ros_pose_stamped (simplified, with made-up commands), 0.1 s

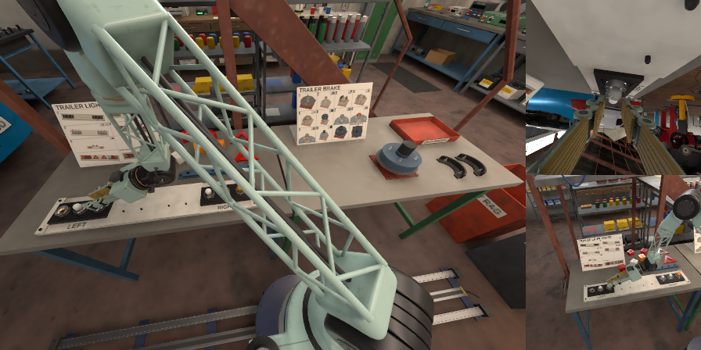R 511 799 82, 0 92 -38, -100 0 0, 35. Base. Camera 55 199 675, 63 -10 -77, -15 -99 0
pose: {position: {x: 0.5110, y: 0.7990, z: 0.0823}, orientation: {x: -0.588, y: 0.588, z: 0.393, w: 0.392}}
gripper: {position: 0.0349}
base: {forward: 0.0000, left: 0.0000, turn_left: 0.000}

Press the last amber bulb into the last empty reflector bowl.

pose: {position: {x: 0.5207, y: 0.7833, z: 0.1093}, orientation: {x: -0.621, y: 0.567, z: 0.403, w: 0.361}}
base: {forward: -0.0001, left: 0.0001, turn_left: 0.000}
